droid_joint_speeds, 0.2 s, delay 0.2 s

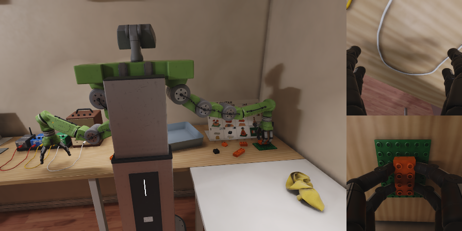R joints 79 54 8 35 139 120 57, 199 -793 44, 0 1 -100, 100 6 0, 24, tips 18 -19 146, 18 21 146, -18 20 146, -18 -20 146. L joints 79 -26 81 60 63 -151 105, 155 566 65, 0 0 -100, 51 -86 0, 126, tips 18 74 147, 18 -74 147, -18 -74 147, -18 74 147. Torso joints 657. Base. Camera -944 -100 673, 94 -6 -33, -8 -100 -4

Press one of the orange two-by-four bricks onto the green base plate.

[0.00, 0.01, -0.01, -0.01, 0.01, -0.01, 0.01, 0.92, 0.000, 0.000, 0.000, 0.000, 0.000, 0.000, 0.000, 0.000, 0.000, 0.000, 0.000, 0.000, 0.00, 0.00, 0.00, 0.00, 0.00, 0.00, 0.00, 0.00, 0.000, 0.000, 0.000, 0.000, 0.000, 0.000, 0.000, 0.000, 0.000, 0.000, 0.000, 0.000, 0.000, 0.000, 0.000, 0.00]
